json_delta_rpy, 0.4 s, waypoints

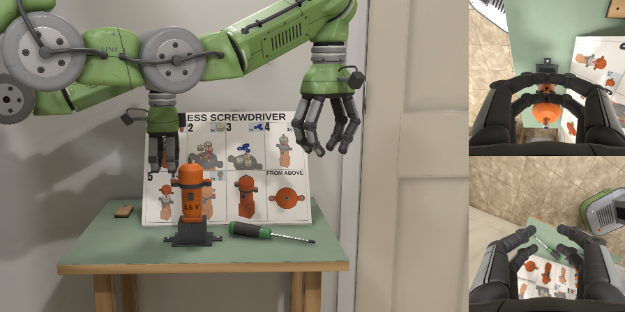R 531 -459 251, 0 0 -100, -88 48 0, 33, tips 18 -24 147, 18 24 147, -18 24 147, -18 -24 147. L 488 -98 160, -1 0 -100, 81 59 -1, 0, tips 19 8 130, 18 -5 130, -18 -10 131, -18 10 131. Base. Camera -253 -808 418, 80 56 -21, 57 -82 -1

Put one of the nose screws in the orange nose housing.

{"right": {"position": {"x": -0.1, "y": -0.1, "z": 0.0}, "thumb": {"thumb_x": 0.0, "thumb_y": -0.1, "thumb_z": 0.0}, "index": {"index_x": 0.0, "index_y": 0.1, "index_z": 0.6}, "middle": {"middle_x": 0.0, "middle_y": 0.1, "middle_z": 0.6}, "ring": {"ring_x": 0.0, "ring_y": -0.4, "ring_z": 0.2}}, "left": {"position": {"x": 1.1, "y": -0.4, "z": -7.9}, "rotation": {"roll": 0.0, "pitch": -0.6, "yaw": 0.4}, "thumb": {"thumb_x": 0.0, "thumb_y": -1.0, "thumb_z": -0.7}, "index": {"index_x": 0.0, "index_y": 2.0, "index_z": -1.1}, "middle": {"middle_x": 0.0, "middle_y": 4.8, "middle_z": -2.0}, "ring": {"ring_x": 0.0, "ring_y": -4.0, "ring_z": -2.1}}}
